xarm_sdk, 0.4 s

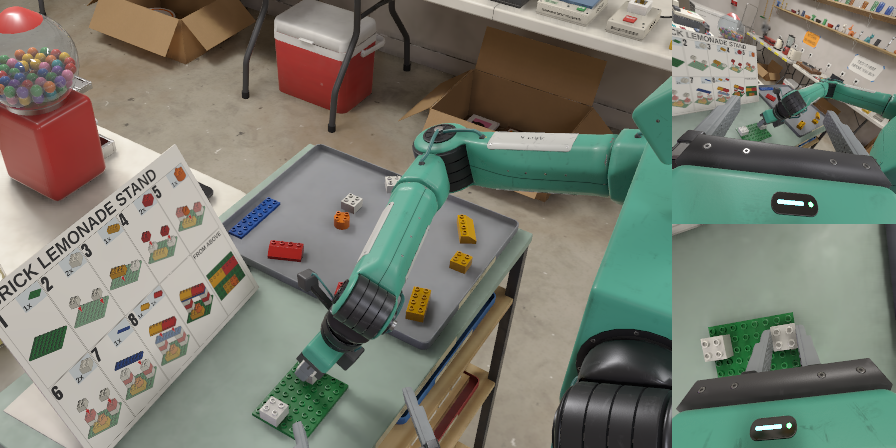R 523 87 30, 45 -4 -89, -11 -99 -1, 30. L 325 342 328, 63 -77 -7, -75 -63 21, 110. Camera 118 803 1029, 34 -68 -65, -89 -46 1
right.set_servo_cartesian([523.2, 86.6, 30.2, -179.2, -26.7, -6.8])
right.set_gripper_position(234)
left.set_servo_cartesian([325.5, 341.5, 327.9, 108.6, -77.4, 21.2])
left.set_gripper_position(850)

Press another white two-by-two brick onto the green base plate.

right.set_servo_cartesian([523.4, 86.5, 22.8, -179.3, -26.4, -6.7])
right.set_gripper_position(1)
left.set_servo_cartesian([326.2, 341.4, 327.7, 108.7, -77.4, 21.0])
